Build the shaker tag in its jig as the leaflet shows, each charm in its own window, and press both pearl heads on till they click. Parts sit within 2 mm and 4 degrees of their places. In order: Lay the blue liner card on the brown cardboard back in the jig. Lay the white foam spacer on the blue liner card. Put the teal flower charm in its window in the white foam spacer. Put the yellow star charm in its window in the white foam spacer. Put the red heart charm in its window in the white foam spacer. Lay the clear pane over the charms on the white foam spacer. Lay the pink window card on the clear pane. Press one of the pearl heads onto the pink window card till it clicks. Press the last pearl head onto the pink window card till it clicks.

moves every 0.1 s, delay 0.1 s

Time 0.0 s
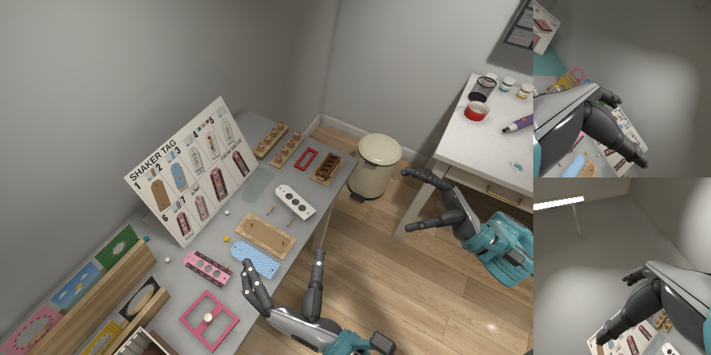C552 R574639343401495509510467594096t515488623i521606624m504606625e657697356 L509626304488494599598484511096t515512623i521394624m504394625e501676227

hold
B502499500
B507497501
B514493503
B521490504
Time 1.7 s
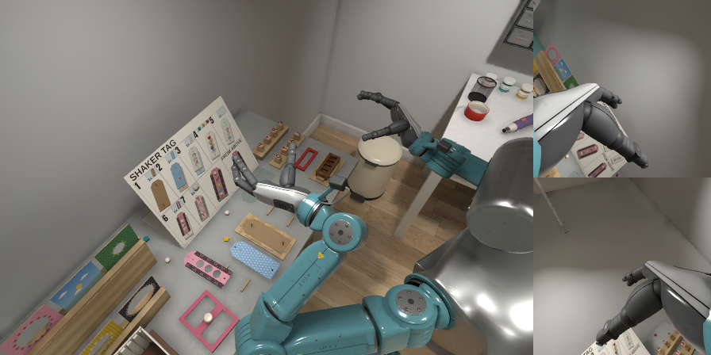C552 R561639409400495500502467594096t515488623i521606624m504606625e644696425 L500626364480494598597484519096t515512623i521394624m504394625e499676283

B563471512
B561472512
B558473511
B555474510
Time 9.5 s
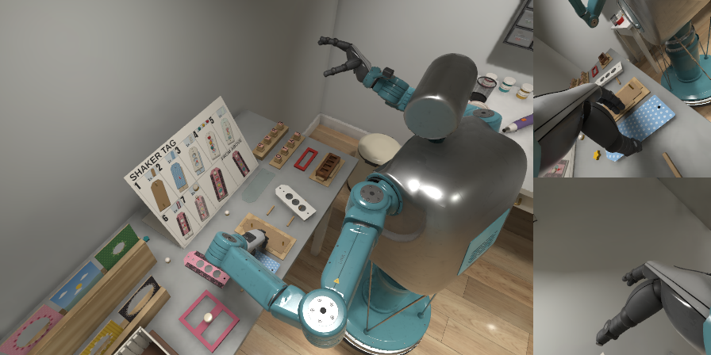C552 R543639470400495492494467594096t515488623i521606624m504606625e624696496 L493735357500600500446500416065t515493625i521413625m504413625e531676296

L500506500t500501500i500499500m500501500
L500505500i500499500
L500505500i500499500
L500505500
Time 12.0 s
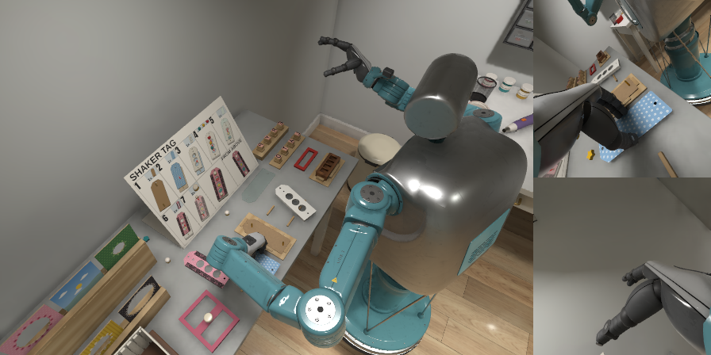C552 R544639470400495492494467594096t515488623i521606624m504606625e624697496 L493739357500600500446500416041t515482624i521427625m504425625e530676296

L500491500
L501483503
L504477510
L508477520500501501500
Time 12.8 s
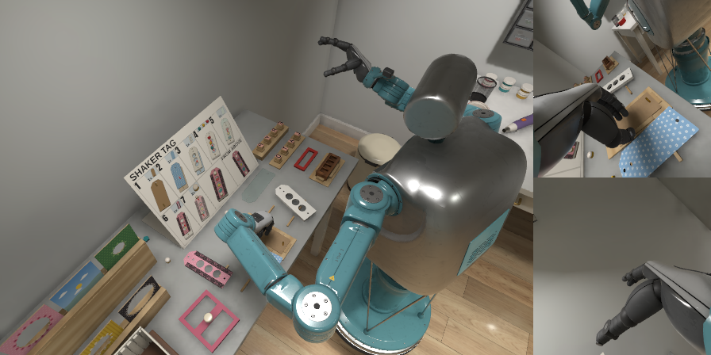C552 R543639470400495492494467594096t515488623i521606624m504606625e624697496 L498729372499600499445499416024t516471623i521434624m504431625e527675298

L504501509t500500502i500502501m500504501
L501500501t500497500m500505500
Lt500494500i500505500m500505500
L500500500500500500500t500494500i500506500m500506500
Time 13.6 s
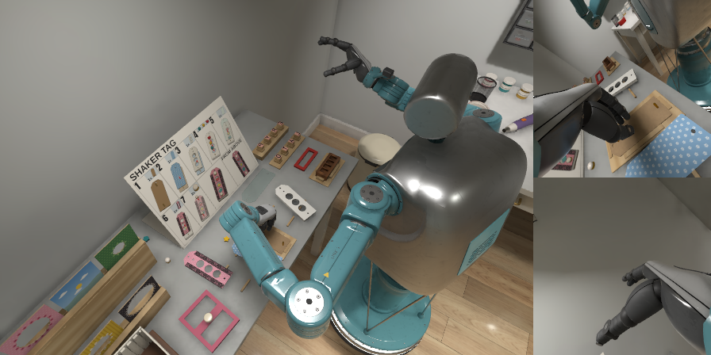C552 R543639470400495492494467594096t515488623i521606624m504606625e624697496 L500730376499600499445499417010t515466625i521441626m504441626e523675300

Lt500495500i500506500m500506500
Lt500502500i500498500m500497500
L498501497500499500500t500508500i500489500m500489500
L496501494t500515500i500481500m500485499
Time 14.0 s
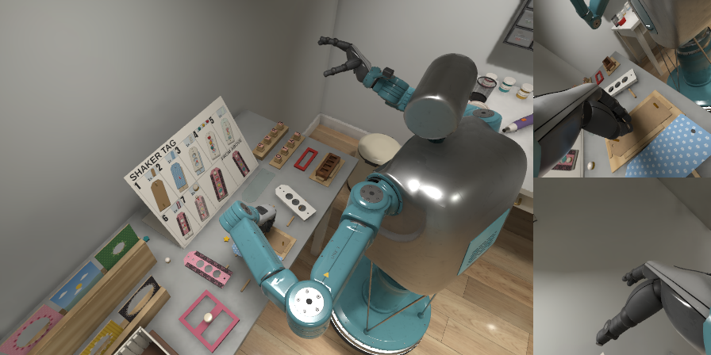C552 R543639470400495492494467594096t515488623i521606624m504606625e624696496 L500730376499600499445499417003t515463625i521446626m504445626e523675300

L494502491500498500500t500518500i500480500m500484500
L492503488500497500500t500516500i500484500m500484500
L490504485500496499500
L489504483500495499500
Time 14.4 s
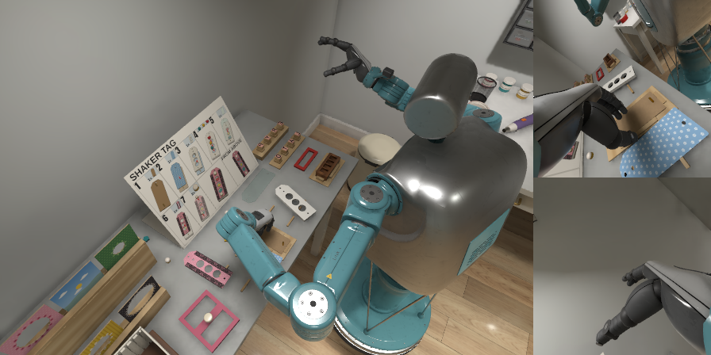C552 R543639470400495492494467594096t515488623i521606624m504606625e624697496 L497731371499600499448499415043t515482625i521424626m504425626e525675298

L489505484500496500500
L490505486500497500500
L492506489500498500500
L494508491500498500500
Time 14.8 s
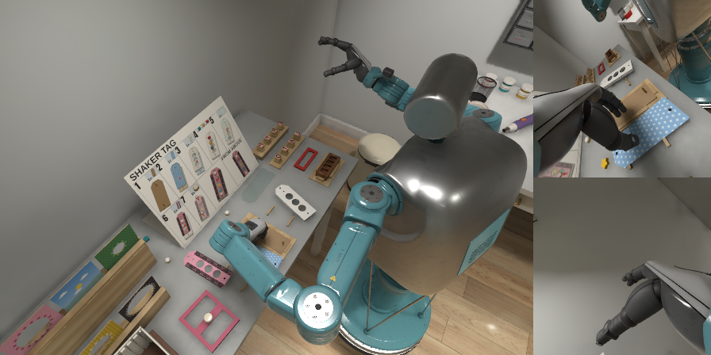C552 R543639470400495492494467594096t515488623i521606624m504606625e624697496 L493733365500600500453500412049t515485625i521421626m504421626e528675297

L496507494
L498505497
L499503499
hold
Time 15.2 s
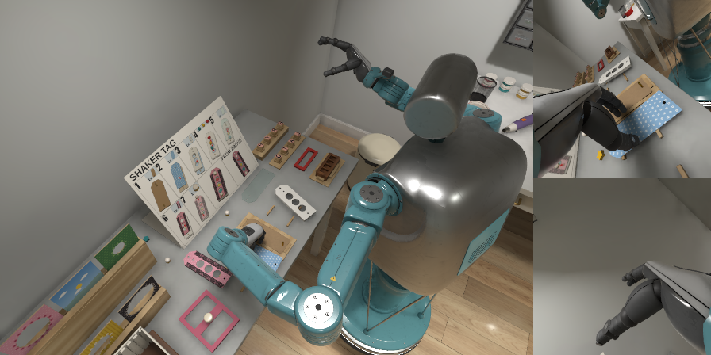C552 R543639470400495492494467594096t515488623i521606624m504606625e624697496 L492735363500600500454500411049t515485625i521421626m504421626e529675297

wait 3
L500501500t500503500i500497500m500498500
L500503499
L500505499
L500506499
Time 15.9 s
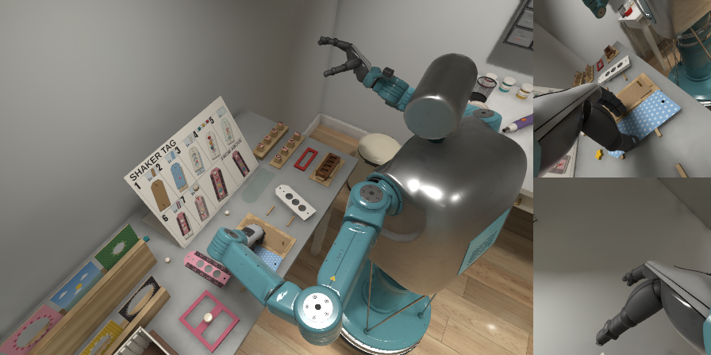C552 R543639470400495492494467594096t515488623i521606624m504606625e624696496 L491736362500600500454500411053t515487625i521419626m504419626e528675297

L500506500
L500505500
L500503500
hold
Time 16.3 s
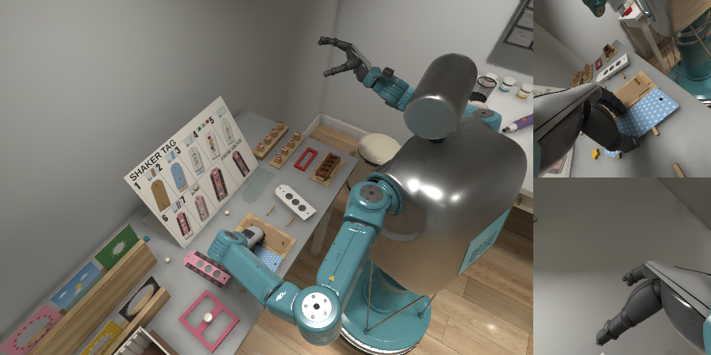C552 R543639470400495492494467594096t515488623i521606624m504606625e624697496 L491738362500600500454500411054t515488625i521419626m504419626e528675297

hold
Lt500494500i500505500m500505500
hold
Lm500505500
L500501500500501501500t500495500i500506500m500505500
Lt500496500i500506500m500505500
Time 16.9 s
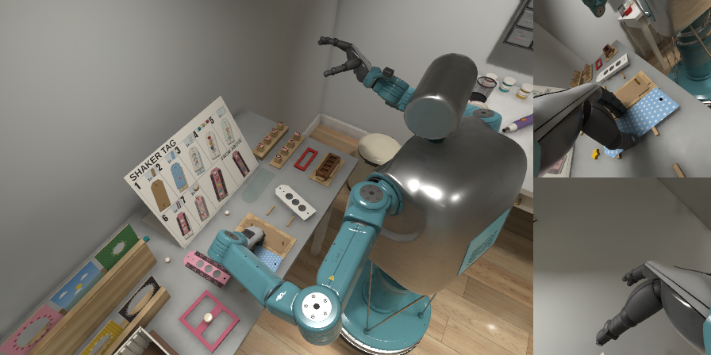C552 R543639470400495492494467594096t515488623i521606624m504606625e624697496 L491739362500600500454500411045t515483625i521423626m504424626e528675297

L500500500500500500500t500495500i500506500m500501500
Lt500500499i500507499
Lt500497499i500503499m500502499
Lt500493499i500505499m500504499
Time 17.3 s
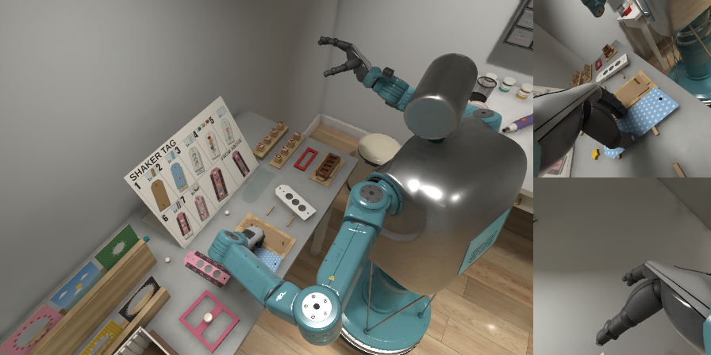C552 R543639470400495492494467594096t515488623i521606624m504606625e624697496 L491739362500600500453500412041t515482625i521427626m504425626e528675297

Lt501488499i500507499m500505499
Lt501486498i500508498
hold
hold
L500496500
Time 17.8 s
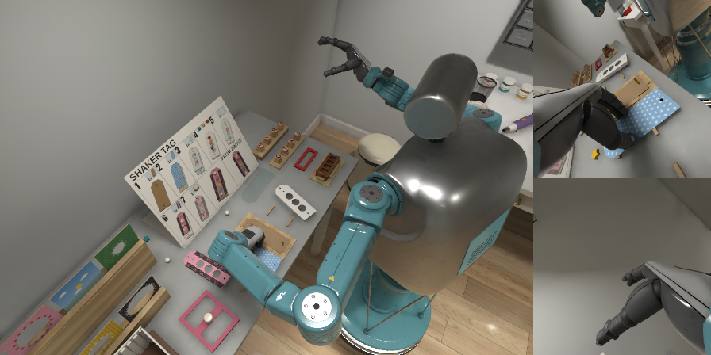C552 R543639470400495492494467594096t515488623i521606624m504606625e624697496 L491739362500600500453500412041t515483625i521428625m504426626e528675297

L500491500
L500483500
L502478503e502501499
L508480517500502500500
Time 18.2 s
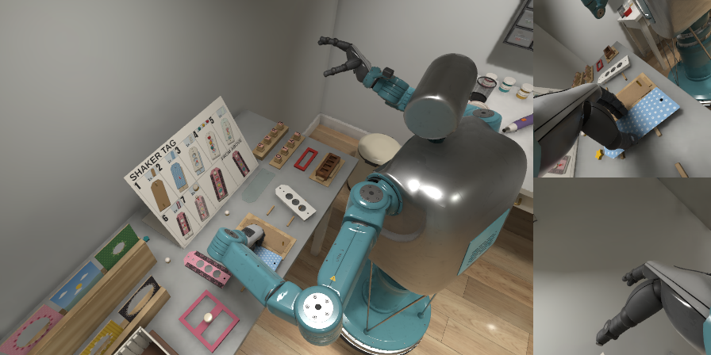C552 R543639470400495492494467594096t515488623i521606624m504606625e624697496 L491735362500600500453500412041t514483625i521428625m504426626e529675297

L513486532500505500500
L515494538500506500500
L515502536500505500500
L510508524
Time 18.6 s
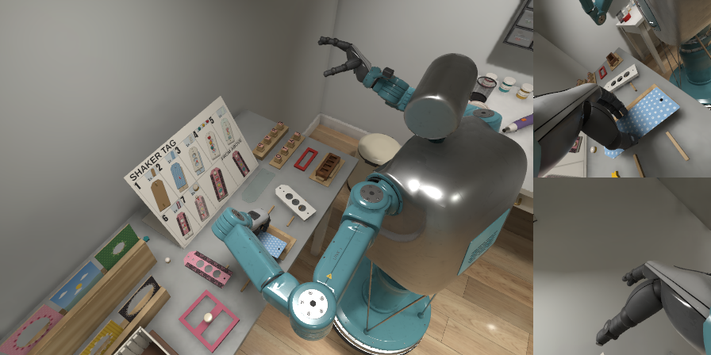C552 R543639470400495492494467594096t515488623i521606624m504606625e624696496 L496729373500600500448499414041t514483625i521428625m504426626e524675299

L505510511500501500500
L502507503
hold
hold
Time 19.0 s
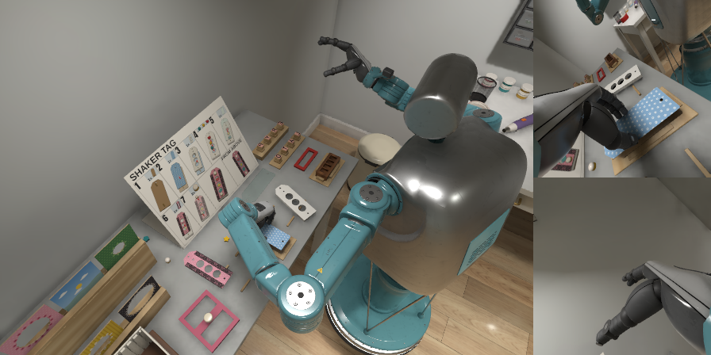C552 R543639470400495492494467594096t515488623i521606624m504606625e624696496 L499732380499600499446499416041t514483625i521428625m504426626e520674302

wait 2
L500501500
L500503501500500501500
L500505501
L501506501
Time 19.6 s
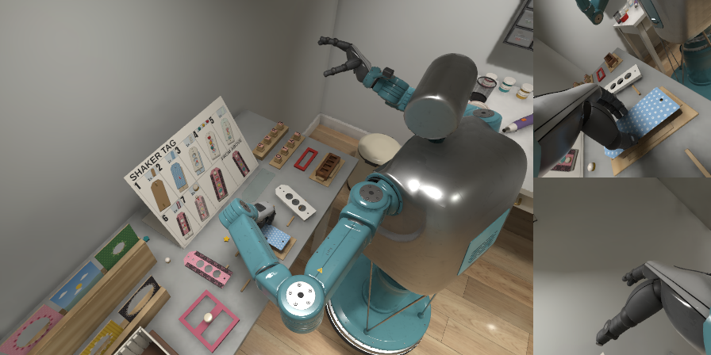C552 R543639470400495492494467594096t515488623i521606624m504606625e624696496 L499733380499600500446499416041t514483625i521428625m504426626e520674302

L501506500
L500506500
L500506500
L500506500
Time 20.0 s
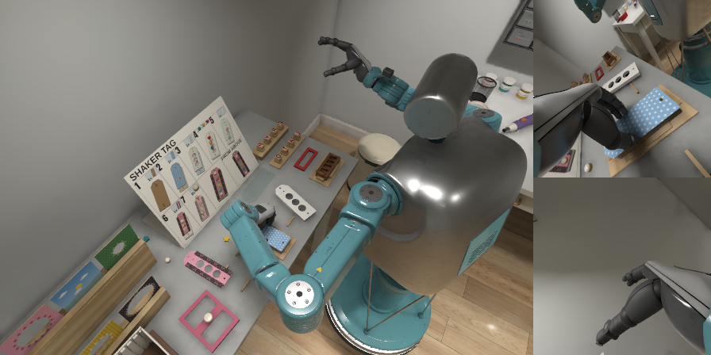C552 R543639470400495492494467594096t515488623i521606624m504606625e624696496 L499735380498600500446499416041t514483625i521428625m504425626e519674302

L500506500
L500506500
L500505500
L500505500
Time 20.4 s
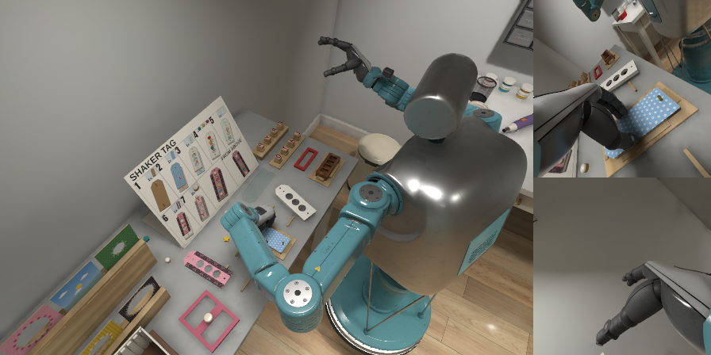C552 R543639470400495492494467594096t515488623i521606624m504606625e624696496 L499738380498600500446499416041t514483625i521428625m504426626e519674303

L500504500
L500500500
hold
hold
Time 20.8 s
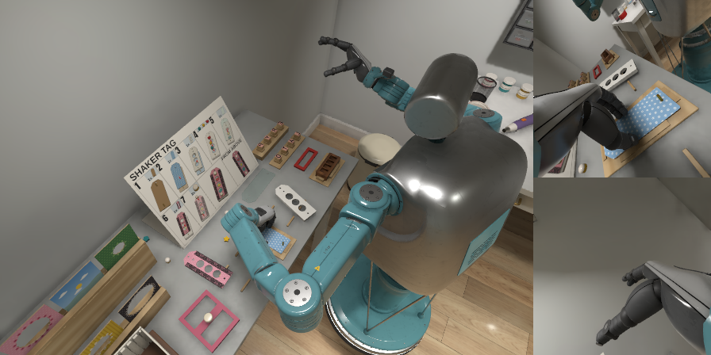C552 R544639470400495492494467594096t515488623i521606624m504606625e624697496 L499738380499600500446499416041t514483625i521429625m504426626e519674303

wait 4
Lt501492499i499502500m500500499
Lt501503500i500492501m500492500
Lt501510500i500485500m500487500
L500500500t500512500i500483500
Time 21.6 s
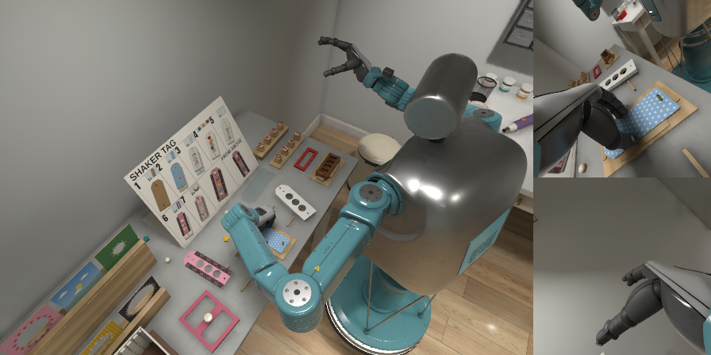C552 R543639470400495492494467594096t515488623i521606624m504606625e624696496 L499738380498600499446499416041t515483625i521428625m504425625e519674303

Li500486499
Li500494500
Li500499500
Li500502500
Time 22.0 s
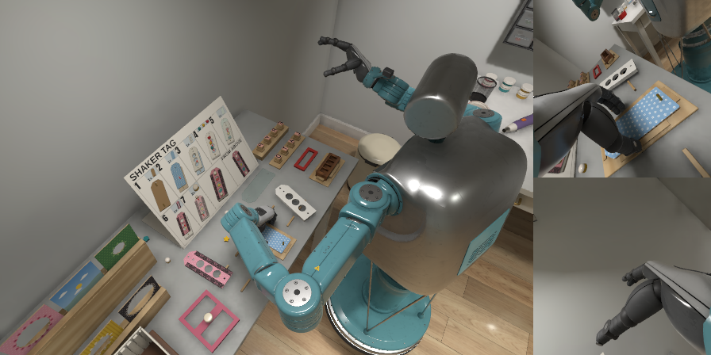C552 R543639470400495492494467594096t515488623i521606624m504606625e624696496 L499738380498600499446499416068t515494625i521410625m504413625e519674303

hold
L499498500
L500490500
L502481502501500501500
L510476511503503504500
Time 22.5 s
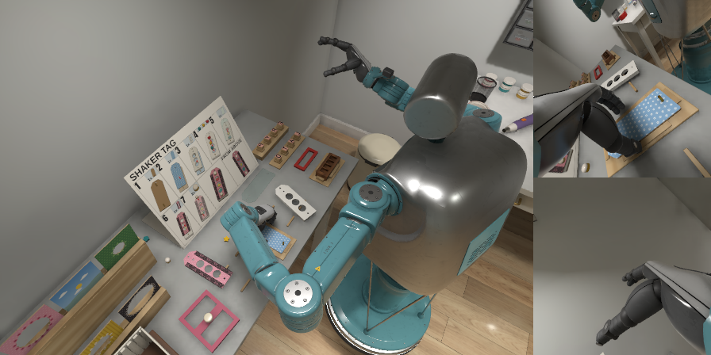C552 R543639470400495492494467594096t515488623i521606624m504606625e624696496 L499736380498600500446499416067t515495625i521412625m504413625e519674303

L520476523505506508500
L528483534506509510500
L532491540506510508500
L533499543502511502500
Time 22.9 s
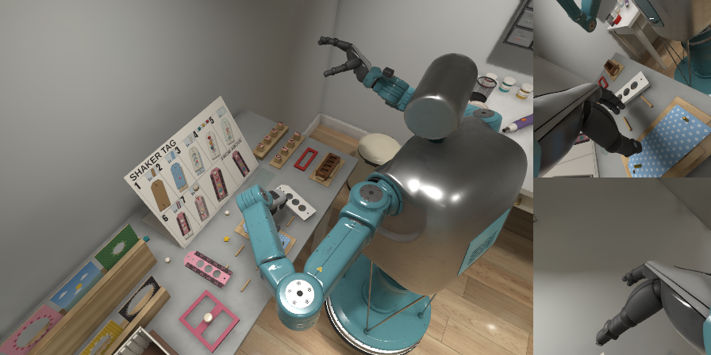C552 R544639470400495492494467594096t515488623i521606624m504606625e624696496 L507727392487599507438498421067t515495625i521412625m504413625e519674303

L532503544497511495500
L529506541493510491500
L524509535492508490500
L515514521495505493500
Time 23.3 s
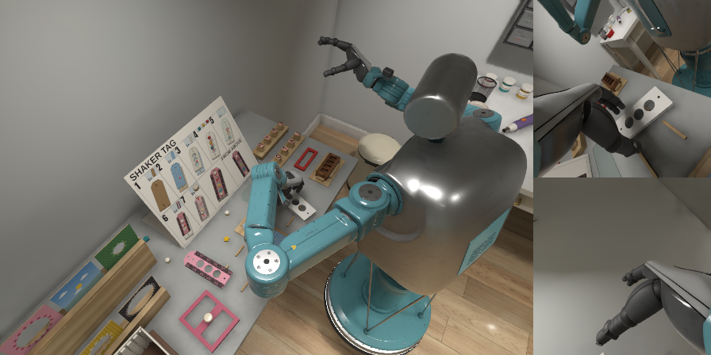C552 R543639470400495492494467594096t515488623i521606624m504606625e624696496 L520729409495600503427498431067t515495625i521412625m504413625e502675320

L506516508
L501511501500500499500
hold
hold
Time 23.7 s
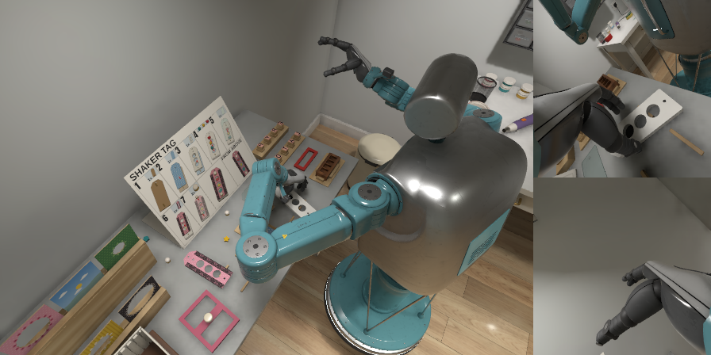C552 R543639470400495492494467594096t515488623i521606624m504606625e624696496 L523734413500600500425500434067t515495625i521412625m504413625e497677329

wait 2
L500502500
L499504500
L499505500
L500506500
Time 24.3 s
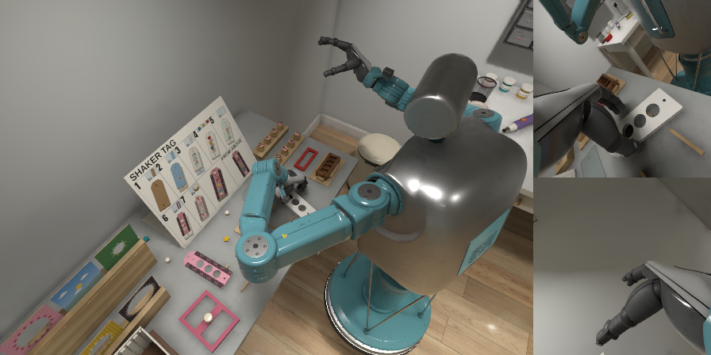C552 R543639470400495492494467594096t515488623i521606624m504606625e624696496 L523734413500600500425500434067t515495625i521412625m504413625e497677329

L500506500501500500500
L499506500
L499505500
L500505500
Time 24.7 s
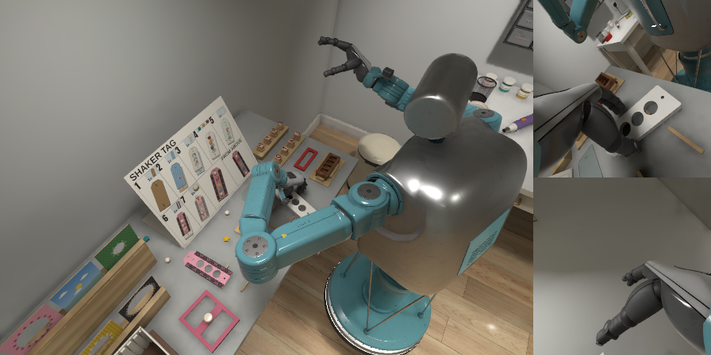C552 R543639470400495492494467594096t515488623i521606624m504606625e624696496 L523737413500600501425500434067t515495625i521412625m504413625e497678329

L500505500
L500504500
hold
hold
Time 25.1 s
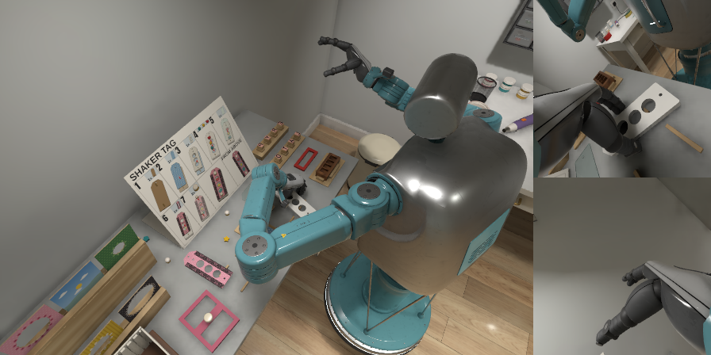C552 R543639470400495492494467594096t515488623i521606624m504606625e624696496 L523739413500600501425500434067t515495625i521412625m504413625e497678329

hold
Lt501497500i500505500m500505500
Lt501496500i500506500
Lm500505500
Lt500496500i500505500m500505500
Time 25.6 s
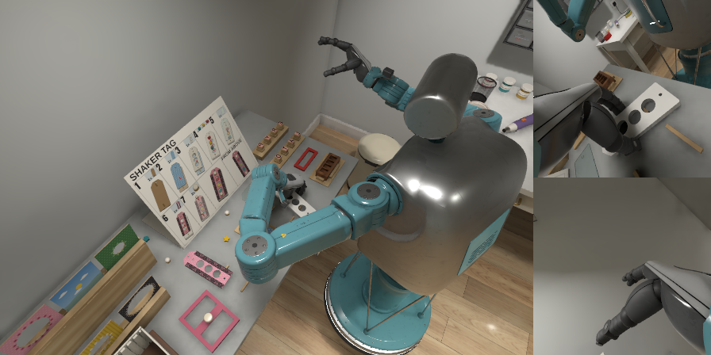C552 R543639470400495492494467594096t515488623i521606624m504606625e624696496 L523739413500600501425500434060t515492625i521417625m504417626e497678329

Lt500496500i500505500m500505500
Li500505500m500505500
Lt500500499i500501500m500501500
Lt500496500i500502500
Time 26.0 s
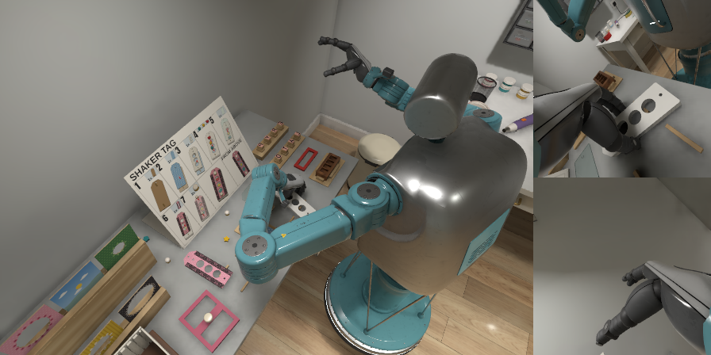C552 R543639470400495492494467594096t515488623i521606624m504606625e624696496 L523739413500600501425500434055t515491625i521421625m504421626e497678329

Lt500491500i500504500m500502499
Lt500488500i500506500m500503499
Lm500504499
Lt500489499i500508499m500505499
hold
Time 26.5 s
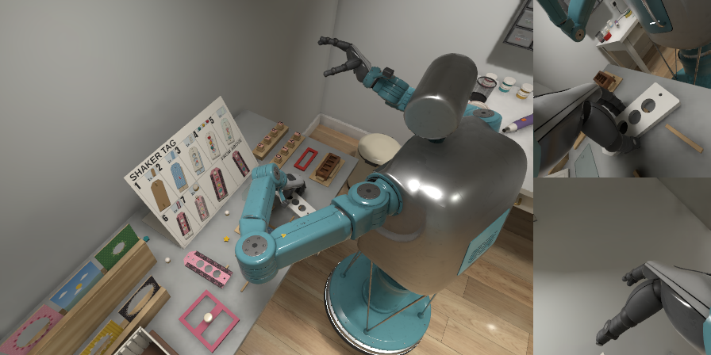C552 R543639470400495492494467594096t515488623i521606624m504606625e624696496 L523739413500600501425500434054t515489625i521421626m504420625e497678329

hold
L500490500i499507499
L499481498
L491475489501497501500
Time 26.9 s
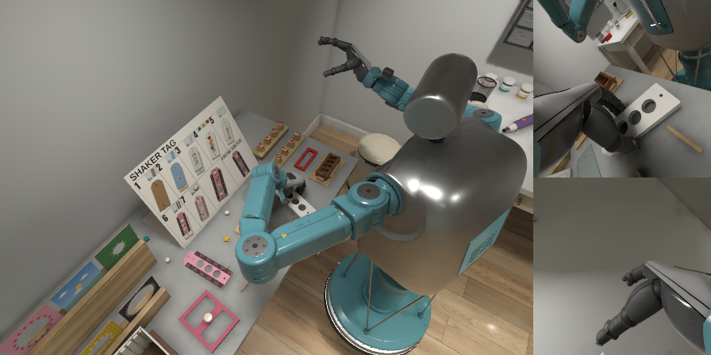C552 R543639470400495492494467594096t515488623i521606624m504606625e624697496 L523736413500600501425500434054t515490624i521422625m504421625e497678329

L483476478501494501500
L475482467501492502500e525493461
L470490461501491502500e531497459
L468498459500490500500
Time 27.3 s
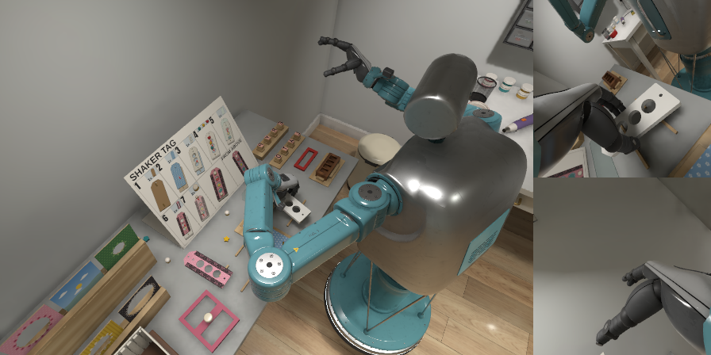C552 R543639470400495492494467594096t515488623i521606624m504606625e624697496 L515728402497600502432500427053t515490624i521421625m504421625e504675318

L467502459499490499500
L468506461498491499500
L472508465498492498500
L482510477498494498500
